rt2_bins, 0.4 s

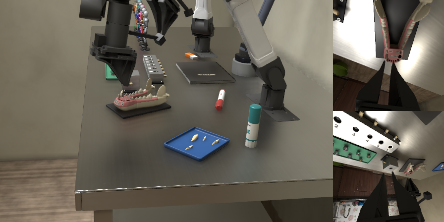R 306 -2 148, 41 38 -83, -68 73 0, 15. L 462 255 79, 17 4 -99, -22 98 0, 15. Camera 616 1250 425, -24 -89 -39, -97 24 4

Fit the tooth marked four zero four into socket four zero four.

0 128 128 128 128 128 128 206 110 154 158 127 123 129 120
